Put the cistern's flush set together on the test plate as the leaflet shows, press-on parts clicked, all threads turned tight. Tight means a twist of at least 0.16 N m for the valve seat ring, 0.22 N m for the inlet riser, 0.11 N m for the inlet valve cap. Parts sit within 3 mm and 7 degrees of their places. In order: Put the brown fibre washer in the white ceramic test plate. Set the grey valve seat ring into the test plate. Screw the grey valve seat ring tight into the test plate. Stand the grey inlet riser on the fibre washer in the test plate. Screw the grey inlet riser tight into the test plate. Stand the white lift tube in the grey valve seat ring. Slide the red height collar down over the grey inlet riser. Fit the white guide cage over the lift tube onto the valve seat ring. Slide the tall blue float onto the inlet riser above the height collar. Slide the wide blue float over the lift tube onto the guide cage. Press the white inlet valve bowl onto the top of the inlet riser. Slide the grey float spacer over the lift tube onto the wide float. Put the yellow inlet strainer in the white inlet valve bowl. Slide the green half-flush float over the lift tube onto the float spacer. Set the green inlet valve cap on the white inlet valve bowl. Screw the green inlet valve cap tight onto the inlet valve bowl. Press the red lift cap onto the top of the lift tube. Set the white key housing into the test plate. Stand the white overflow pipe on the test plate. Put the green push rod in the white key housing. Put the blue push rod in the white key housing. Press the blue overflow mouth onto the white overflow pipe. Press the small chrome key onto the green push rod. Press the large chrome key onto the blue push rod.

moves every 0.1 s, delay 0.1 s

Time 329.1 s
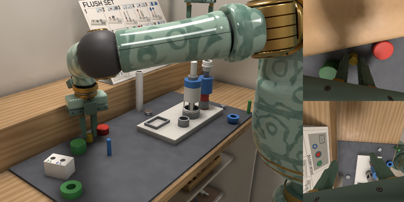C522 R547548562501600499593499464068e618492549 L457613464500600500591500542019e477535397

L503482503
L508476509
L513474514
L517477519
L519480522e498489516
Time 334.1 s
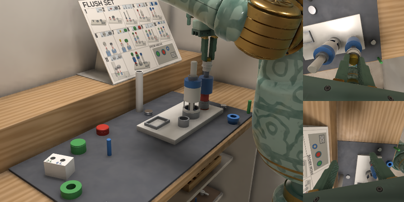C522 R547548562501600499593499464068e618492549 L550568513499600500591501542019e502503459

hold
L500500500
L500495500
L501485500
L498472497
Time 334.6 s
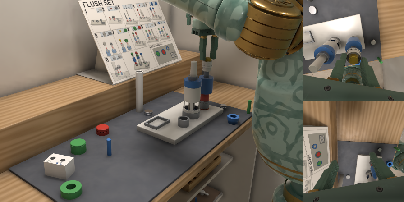C522 R547548562501600499593499464068e618492549 L550567513499600500591501542031e502503459

L493461490500500500503
L484464479500500500504
L474479468
L468497461499500499500
L466510459
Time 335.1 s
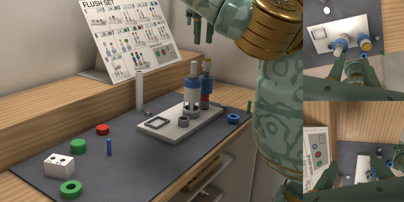C522 R547548562501600499593499464068e618492549 L541553504499600501591501542035e497493449

L467517459499500500505e471516458
L468520459e474520458
L468521459
L467521460
L467522459499500500504
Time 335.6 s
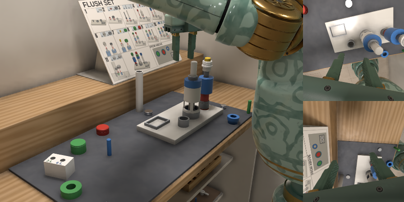C522 R547548562501600499593499464068e618492549 L524562483499600501591500542040e483501426

L468521460
L468521459
L468521459
L468522459499500500505
L468521460
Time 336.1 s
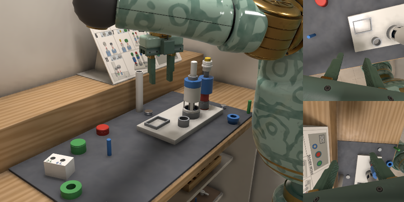C522 R547548562501600499593499464068e618492549 L507572463500600500591500541049e477512399

L468521460
L468521460
L468521460500500501504
L467520460
L467520460
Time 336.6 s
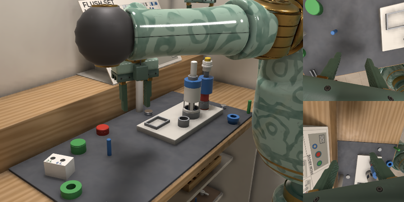C522 R547548562501600499593499464068e618492549 L490584443500600500591500541053e483522373

L468520461
L468520461499499501505
L467520460
L468520460500500501500
L468521460
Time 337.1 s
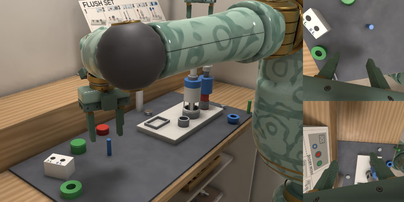C522 R547548562501600499593499464068e618492549 L472594423500600499591500542058e493525356

L468521460500500501504
L468521461e509503492
L474520468e505504495
L483518479
L491512490
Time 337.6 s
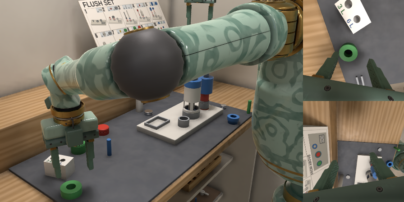C522 R547548562501600499593499464068e618492549 L457605405500600500591500542062e499527350

hold
hold
hold
L501500500
L501501500
L501506500
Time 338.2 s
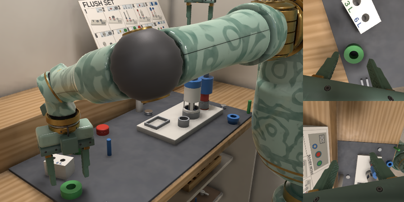C522 R547548562501600499593499464068e618492549 L456608404500600500591500542062e498527350

L500511500
L500516500
L500518500
L501514500
L501508500
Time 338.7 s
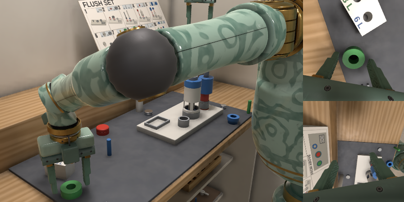C522 R547548562501600499593499464068e618492549 L456614404500600499591500542062e496527352

hold
hold
hold
L500499500500500500460
L500500500500500500460
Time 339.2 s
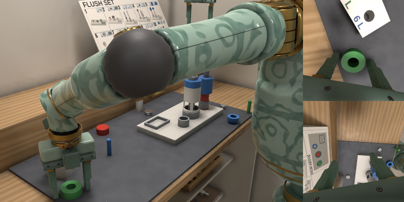C522 R547548562501600499593499464068e618492549 L456616404500600500591500542062e496527353

L500500500500500500460
L500500500500500500490
L501496501500500500490
L504489504500500500490
L509484510
L514482517
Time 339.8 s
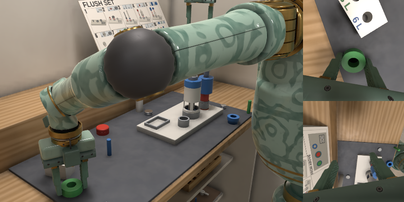C522 R547548562501600499593499464068e618492549 L456614405500600500591500542047e496527352

L519483523
L522483528
L525481532
L528478536
L531477538
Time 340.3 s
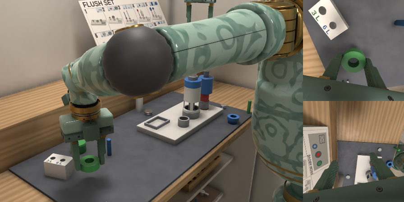C522 R547548562501600499593499464068e618492549 L466605417499600499591501542047e495526354

L532477539
L532477540e481495526
L532477540e479492531
L532477540e479489535
L532477540e480489538
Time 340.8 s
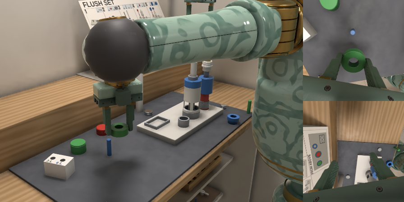C522 R547548562501600499593499464068e618491549 L483593437499600499591501542047e487525365

L531476540e482488542
L532477539
L533477539
L532476540
L532476540
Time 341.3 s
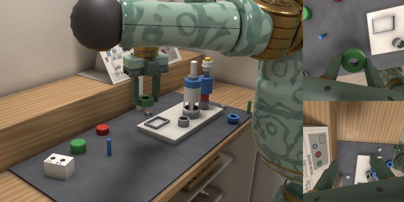C522 R547548562501600499593499464068e618492549 L499581457498600499591502542047e478518388

L531477540
L532476540
L532476539
L532476539
L532476540
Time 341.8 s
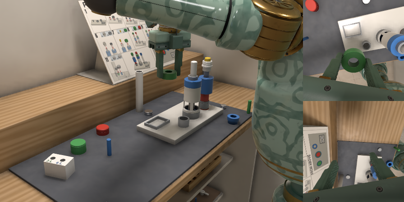C522 R547548562501600499593499464068e618492549 L516569477498600499591502542047e479506416

L532477540
L532477540
L527484533
L518494522
L508502511
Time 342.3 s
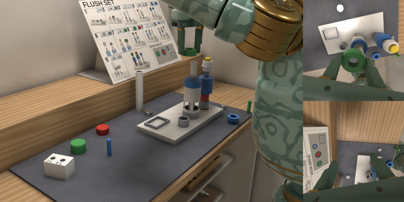C522 R547548562501600499593499464068e618492549 L532558497498600499591502542047e490496439

hold
hold
L501499499
hold
L501501498
